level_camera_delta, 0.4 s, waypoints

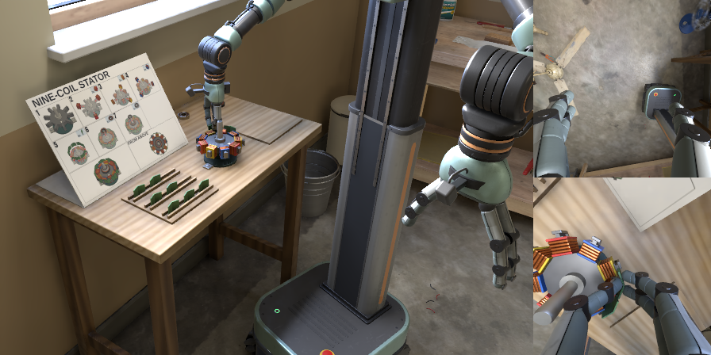R -134 750 1445, -4 100 8, -36 -9 93, 0, tips 0 -8 146, 12 8 147, -12 7 146. L 271 460 556, 0 100 0, -65 0 76, 126, tips 0 75 145, 12 -74 147, -12 -74 147. Base. Camera 835, 2 54 84, 100 -4 0

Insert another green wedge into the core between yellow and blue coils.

R479474472500491500508t500495500i500505500m500505500 L500500500500500500500 B500500500
